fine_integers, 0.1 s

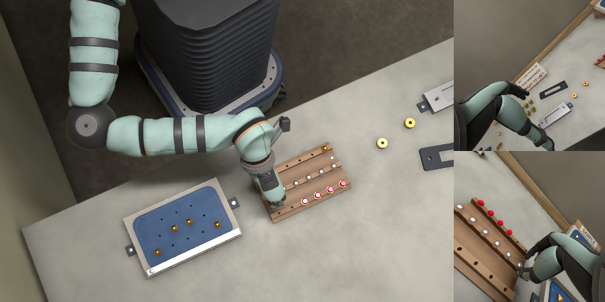R 568 -183 45, 0 -1 -100, 99 -16 0, 10, tips 13 23 105, 13 55 106, 5 36 62. L 494 265 295, 0 0 -100, -100 0 0, 81, tips 13 10 103, 18 -89 104, 3 -90 105. Base. Camera 702 -375 1265, -21 13 -97, 54 84 0
56800,-18283,4524,23941,20327,-111,1029,1300,2291,10454,1327,5526,10568,523,3633,6218,49401,26519,29484,22206,-22188,-8,8060,1267,1030,10332,1783,-8901,10427,346,-8951,10525,0,0,0

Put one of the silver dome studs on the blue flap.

56817,-18267,3585,23944,20333,-114,1051,1314,2255,10458,1322,5515,10564,516,3638,6235,49420,26526,29476,22201,-22183,5,8060,1267,1030,10332,1783,-8901,10427,346,-8951,10525,-5,18,2
